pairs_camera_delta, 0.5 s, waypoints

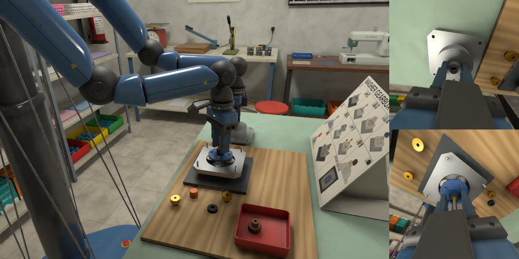R 80 50 835, 2 90 44, 47 38 -80, 34. L 163 -28 1089, 3 90 44, -34 43 -84, 34. Base. Camera 1367, -3 -90 -44

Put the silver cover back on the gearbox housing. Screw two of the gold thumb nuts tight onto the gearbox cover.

R: position x=-2 y=-32 z=-15 rotation rx=+0.2 ry=+0.0 rz=-0.2 | L: position x=-6 y=-30 z=-34 rotation rx=-0.2 ry=+0.0 rz=+0.2 grip=-10 | base forward=+0 left=+1 turn_left=+0.0
